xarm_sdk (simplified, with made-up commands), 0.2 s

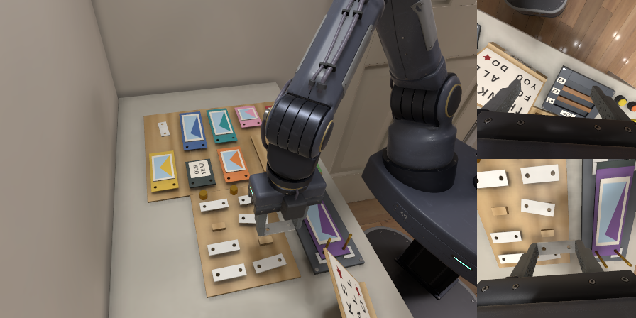R 491 -163 65, 0 0 -100, -94 35 0, 58. L 460 183 196, 0 0 -100, 0 100 0, 110. Base. Camera 747 60 551, -42 -58 -70, -83 56 3
right.set_servo_cartesian([490.7, -163.5, 65.1, 180.0, 0.1, -110.7])
right.set_gripper_position(446)
left.set_servo_cartesian([459.6, 183.0, 196.2, 180.0, -0.1, 180.0])
left.set_gripper_position(850)
base.move(0.0, 0.0, 0.0)

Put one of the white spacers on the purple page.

right.set_servo_cartesian([455.4, -128.6, 81.5, 179.8, 0.0, -110.7])
right.set_gripper_position(407)
left.set_servo_cartesian([459.5, 183.2, 196.3, 180.0, -0.1, 180.0])
base.move(0.1, 0.0, 0.0)
